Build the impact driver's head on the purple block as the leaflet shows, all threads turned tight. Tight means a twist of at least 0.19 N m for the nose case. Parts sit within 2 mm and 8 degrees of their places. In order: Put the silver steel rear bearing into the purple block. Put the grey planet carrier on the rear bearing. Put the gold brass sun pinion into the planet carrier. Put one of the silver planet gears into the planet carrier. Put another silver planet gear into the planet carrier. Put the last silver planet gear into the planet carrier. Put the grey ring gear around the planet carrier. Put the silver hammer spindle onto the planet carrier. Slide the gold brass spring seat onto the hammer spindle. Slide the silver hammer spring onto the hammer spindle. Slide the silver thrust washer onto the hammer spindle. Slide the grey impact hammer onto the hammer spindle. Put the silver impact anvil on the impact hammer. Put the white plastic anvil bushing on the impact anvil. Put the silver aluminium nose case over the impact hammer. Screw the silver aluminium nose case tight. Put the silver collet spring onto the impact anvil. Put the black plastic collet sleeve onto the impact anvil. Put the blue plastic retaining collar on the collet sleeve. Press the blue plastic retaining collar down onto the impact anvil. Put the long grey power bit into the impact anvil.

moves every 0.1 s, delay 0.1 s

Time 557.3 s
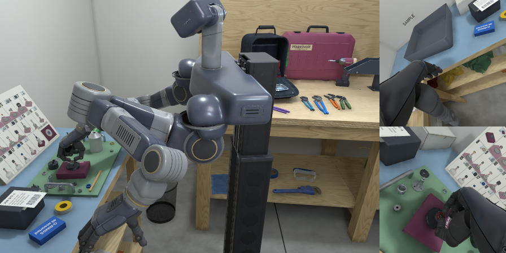C525 R387659509500600500401500483003t518534606i518559608m506543574r491541566l479539560e454626579 L463629374500600500600500509096t515512623i521394624m504394625r487393622l472396602e441567428

R501507500t500503499i500497499m500500499l500500499e501500500
R502510500t500500501i499503502m500500501l500500501
R502514500t500500501
R502518500i499504503
R501520501t500498503
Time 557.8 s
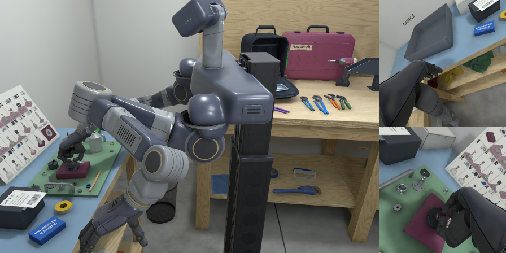C525 R387661509498600500401498483000t517537604i519557606m506543574r490541566l479539560e455627579 L463629374500600500600500509096t515512623i521394624m504394625r487393622l472396602e441567428

R501519501i499504504
R501517501t501497504
R502518501t501499502i500502502l500500499
R502520501t501502501i500499501m500500497r500500498l500500498
Rt501505500i500496500r500500497l501500497
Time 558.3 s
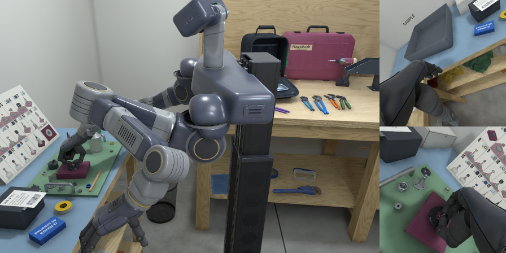C525 R387663509497600499402497483000t517537603i519557604m506543574r490541566l478539560e456628579 L463629374500600500600500509096t515512623i521394624m504394625r487393622l472396602e441567428

Rt501507499i500494500m500500497
R502518501t502509498i501492499m500500497r500500497l501501497
Rt502509499m500500497r500500497
Rt502508500i501495501m500500497l501500498
Rt502505501i500498502m500500497r500500497l500500498
